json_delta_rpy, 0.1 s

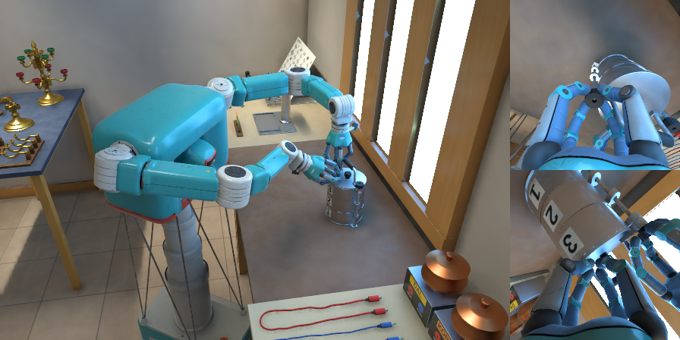R 502 238 957, 68 51 -53, 41 34 85, 7, tips 0 -10 123, 10 0 123, 0 10 123, -10 0 124. L 481 328 963, 1 0 -100, 91 41 1, 22, tips 0 17 123, 18 0 124, 0 -19 124, -17 0 123. Base. Camera 798 -953 1761, -38 75 -54, 90 43 -3

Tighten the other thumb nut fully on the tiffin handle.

{"right": {"grip": 0.18}, "left": {"position": {"x": 0.1, "y": 0.2, "z": -0.3}, "rotation": {"roll": 0.0, "pitch": 0.0, "yaw": -1.0}, "grip": 0.03, "thumb": {"thumb_x": 0.0, "thumb_y": -7.4, "thumb_z": -5.8}, "index": {"index_x": -9.0, "index_y": 0.0, "index_z": -9.3}, "middle": {"middle_x": 0.0, "middle_y": 8.8, "middle_z": -9.4}, "ring": {"ring_x": 8.8, "ring_y": 0.0, "ring_z": -8.9}}}
